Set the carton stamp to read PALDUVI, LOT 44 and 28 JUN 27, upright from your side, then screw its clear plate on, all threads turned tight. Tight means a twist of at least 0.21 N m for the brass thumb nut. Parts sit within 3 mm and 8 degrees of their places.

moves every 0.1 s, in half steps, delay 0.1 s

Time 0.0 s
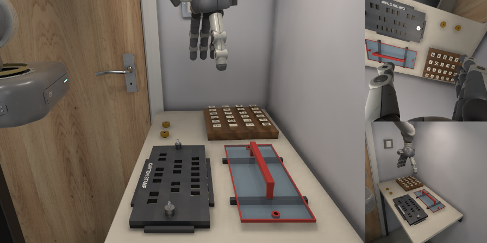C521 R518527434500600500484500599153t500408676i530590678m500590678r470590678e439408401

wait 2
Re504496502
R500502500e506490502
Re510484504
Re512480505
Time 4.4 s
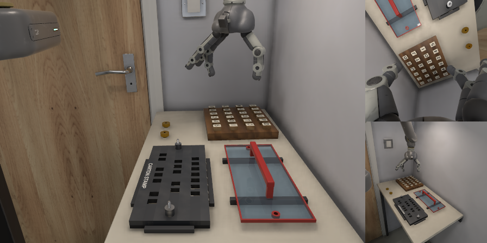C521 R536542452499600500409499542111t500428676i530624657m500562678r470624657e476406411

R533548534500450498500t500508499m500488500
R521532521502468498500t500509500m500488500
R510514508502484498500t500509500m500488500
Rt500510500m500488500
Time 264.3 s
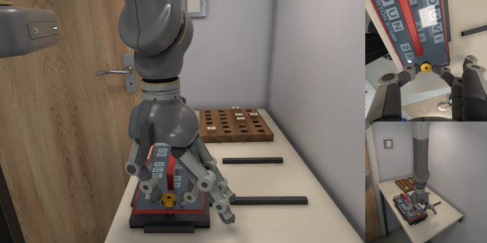C521 R492574354500600500597500478026t500474675i530601674m500524678r470611667e477407361

R500500500500384500500t500503501i500521485m500497501r500514490
R500500500500386502500i500523483m500496501
R500500502500398502500t500501500m500498500
R500500500500456500500t500505498i500507494m500491496r500499501
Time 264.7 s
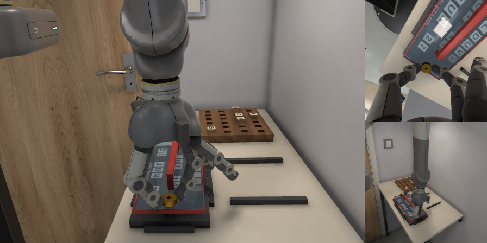C521 R492574354500600500578500562024t500475676i530619662m500522679r470623658e476408358

R500500500500522500500t500510496i500497503m500484493r500493506
R500500500500574500500t500512495i500492506m500482492
R500498498500604500500t500513495i500492506m500481493r500492506
R500498498500614500500i500492506r500492506
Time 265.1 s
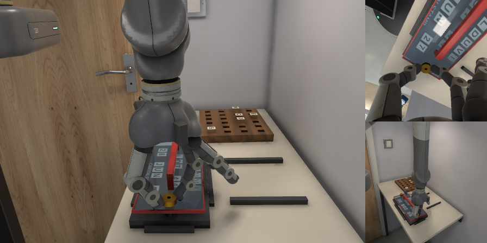C521 R492574354500600500592500540021t500477675i530617663m500521677r470618663e477408358

R500498500500616500500i500492505r500492506
R500498498500616500500i500492505r500492505
R498498498500612500500t500509497i500495503m500486495r500495503e505498516
R498498500500594500500t500503499i500502499m500495498r500501499
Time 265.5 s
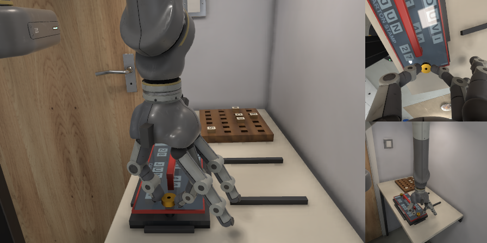C521 R492574354500600500585500447021t500477675i530608669m500521677r470607670e478408361

R498498500500580500500t500499500i500505497m500501500r500506496
R498498498500542500500t500498500i500505497m500502500
Rt500498500m500502500
R500500500500500500500
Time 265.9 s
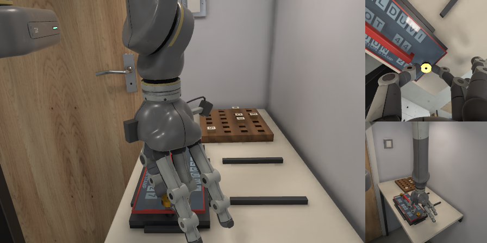C521 R492574353500600500559500419025t500475675i530613667m500523678r470612667e478408363

R500500502
R500500502500490500500
R500500500500450500500t500499500i500503497r500503498
R500500500500406500500
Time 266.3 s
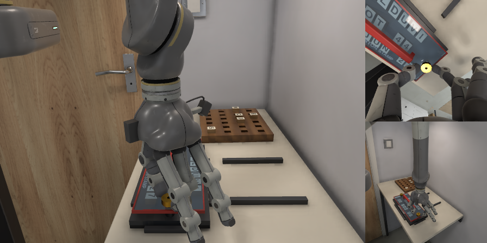C521 R492574354500600500566500424027t500474675i530613666m500524678r470613666e478408363

R500500500500388500500i500503498r500503498
R500498500500386500500
R500498502500386500500
R500500502500384500500t500503500i500508493m500497500r500509493
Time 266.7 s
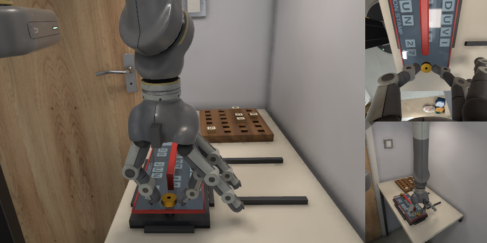C521 R492574354500600500600500501028t500473675i530617664m500524678r470616664e477407361

R500500500500386500500t500504500m500496500
R500500500500398500500
R500500500500456500500t500499500m500500501
R500500498500522500500t500504499i500499501m500493498r500499501
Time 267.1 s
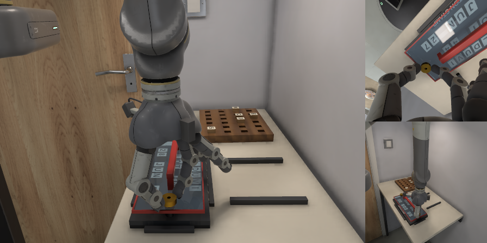C521 R492574354500600500570500571024t500475676i530624657m500522678r470624658e476407358

R500500498500572500500t500509497i500494505m500485495r500493506
R500500500500604500500t500513495i500493506m500480491
R500500500500616500500i500492506m500481492r500492506
R500500500500616500500t500513496i500492506m500480492r500492506
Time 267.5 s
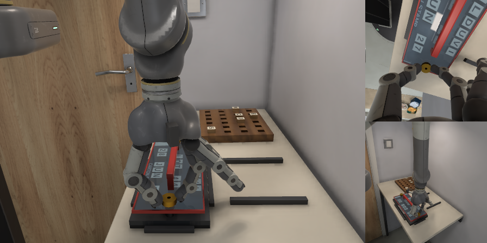C521 R492574354500600500598500519021t500477675i530619661m500520678r470619662e477407359

R500498498500616500500i500492506r500492506
R498498498500610500500t500509497i500495503m500485495r500495503
R498500500500594500500t500503499i500501499m500495499r500501499
R498500500500572500500t500499500i500505496m500501500r500505496
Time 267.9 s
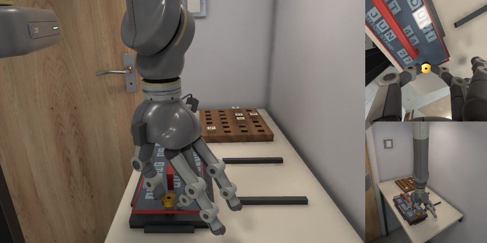C521 R492574354500600500578500437021t500477675i530611667m500521678r470610668e478408362

R498500500500540500500t500498500m500502500
Rt500497500
R500502500m500501499
R500506500
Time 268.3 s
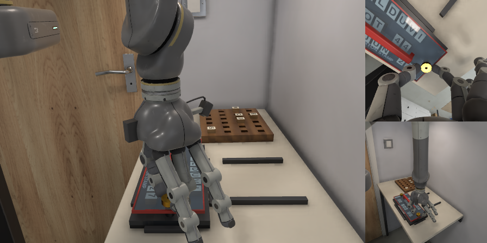C521 R492574354500600500559500419026t500475675i530616664m500523678r470615664e478408363

Rt500500499
hold
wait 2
R500498500500452500500
R500496500500404500500t500500501m500500501
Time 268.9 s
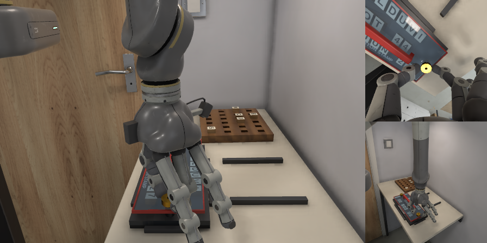C521 R492575354500600500559500419027t500474675i530616663m500524677r470615664e478408362

R500498500500390500500
R500498500500390500500
R500500502500390500500
R500500500500392500500t500503501i500509493m500496500r500509493
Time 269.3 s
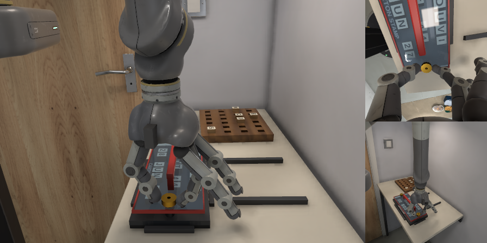C521 R492574354500600500599500486027t500474675i530616663m500524678r470615664e477408360

R500500500500392500500t500504500m500495500
R500500500500400500500t500504500m500499500
R500500500500438500500t500508497i500500501m500487495r500499500
Rt500516493i500494505m500474488r500494505
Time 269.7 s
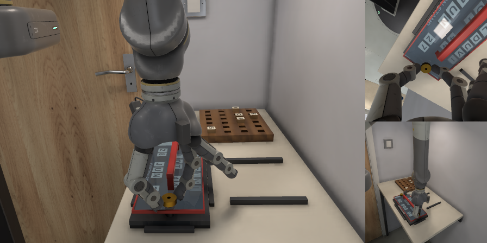C521 R492574354500600500577500564024t500475676i530624657m500522679r470624658e477408358

Rt500523490i500493506m500464482r500492506
R502498500500510500500i500492506m500466483r500492506
R502498500500548500500t500523490i500492506m500465483r500492506
R500498500500592500500i500492506r500492505
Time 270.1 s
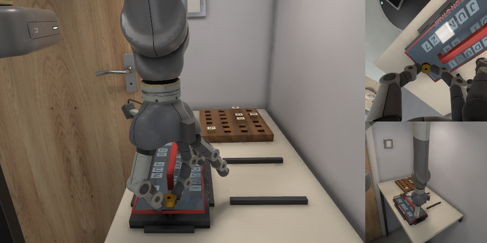C521 R492575354500600500573500568020t500477675i530618663m500520677r470616664e477408358

R500498498500610500500i500492505r500492505
R500498498500604500500i500492505r500492505
R500498498500564500500i500492505r500492505
R500498498500522500500i500492505r500492505
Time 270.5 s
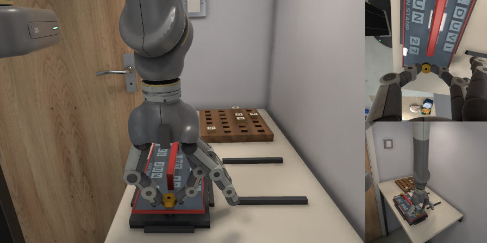C521 R492575354500600500600500500020t500477675i530608669m500520677r470607670e477408359

Ri500492505r500491504
hold
R498498498500504500500i500496502r500495502
R498498498500530500500
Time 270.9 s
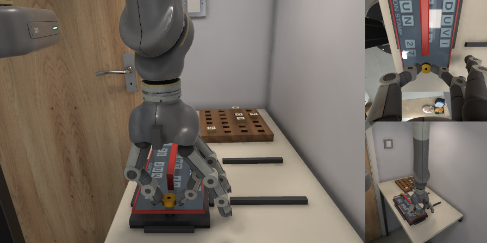C521 R492575354500600500599500490020t500477675i530599675m500520677r470596675e477408360

R500498498498558500500
R498498498498570500500
R498498498500568500500i500499500
R498498498500542500500
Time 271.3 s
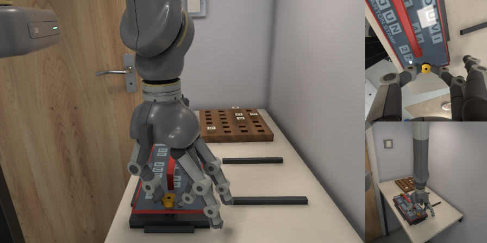C521 R492575354500600500586500449020t500477675i530597676m500520677r470595676e478408361

R498498500500514500500
Ri500498500
hold
hold
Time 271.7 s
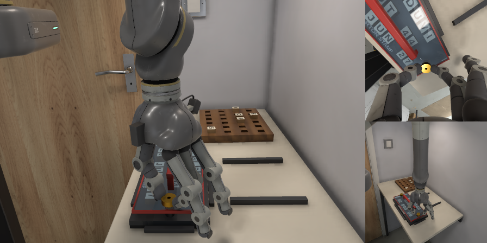C521 R492575354500600500580500440020t500477675i530595676m500520677r470595676e478408361

hold
R498498500500520500500
R498498500500534500500
R500498500500524500500
hold
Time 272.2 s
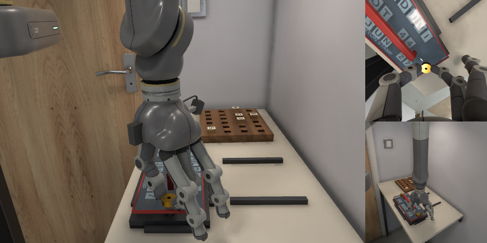C521 R492575354500600500572499431020t500477675i530594676m500520677r470595676e478408362

R498498500500504500500
hold
R500498500500506502500
R500498500500514502500
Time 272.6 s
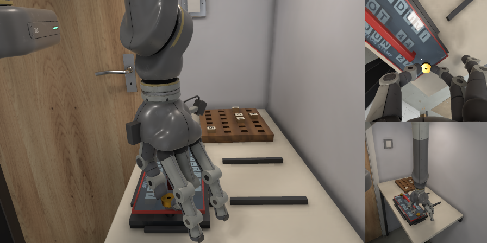C521 R492575354500600500570499428020t500477675i530594676m500520677r470595676e478408362

R498498500500522500500
R498498500500518500500
Rt500518493m500473489
R500498500500494500500t500506498m500490497
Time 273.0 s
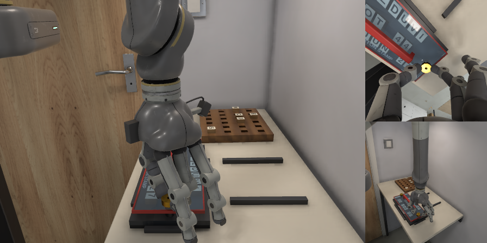C521 R492574354500600500562500422020t500477675i530594676m500521677r470595676e478408363

R500498500500486500500t500499500m500501500
R500498500502490500500t500498500m500502500
R500494500t500497500m500503500
R500486500t500496500m500503500
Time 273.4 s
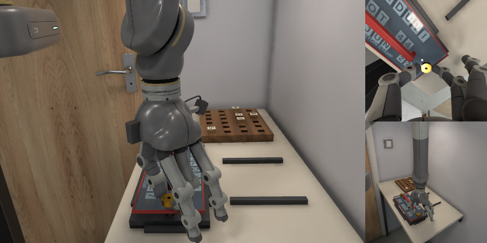C521 R492574354500600500568500427025t500475676i530594676m500523678r470595676e478408362

R500476500t500494500i500513493m500505500r500514493
R500462500i500522488r500517491e480468533
R498448502r500520488e470458543
R488434505i500513491r500517488e456446544
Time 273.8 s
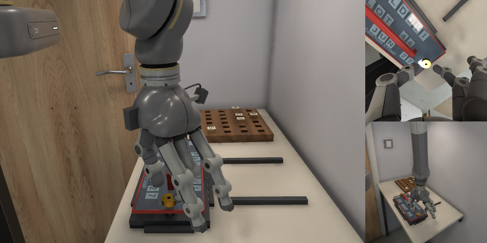C521 R492567354500600500568500426035t500470676i530609668m500528678r470608669e475403366

R476426507i500511492m500501500r500513490e444440545
R459426510i500509493r500509493e432438543
R445430516i500507495e424440541
R441440519e426448535
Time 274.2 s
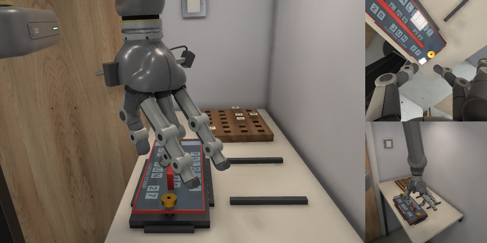C521 R485551356501600500568500426037t500469676i530623659m500529678r470624658e462390375

R443454517
R465476510
R488494501
hold
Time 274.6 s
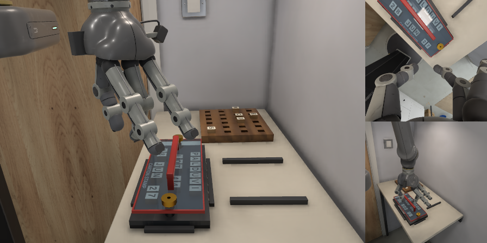C521 R475543359501600500568500426037t500469676i530625657m500529678r470625657e448381380

hold
R500500500
hold
hold
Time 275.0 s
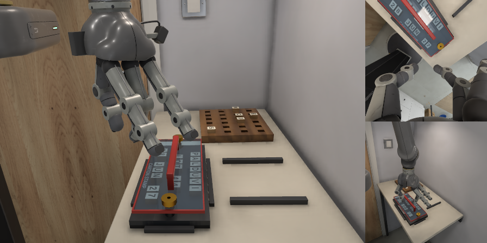C521 R475543359500600500568500426037t500469676i530625657m500529678r470625657e448381380

hold
hold
hold
hold
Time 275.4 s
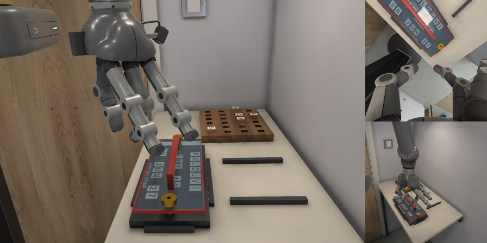C521 R475543359500600500568500426037t500469676i530625657m500529678r470625657e448381380

hold
hold
hold
hold
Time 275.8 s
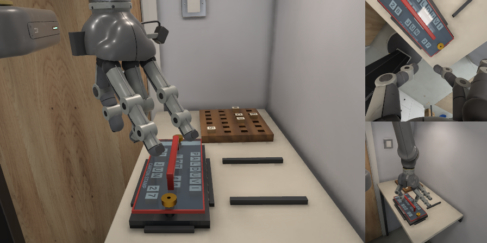C521 R475543359500600500568500426037t500469676i530625657m500529678r470625657e448381380

done
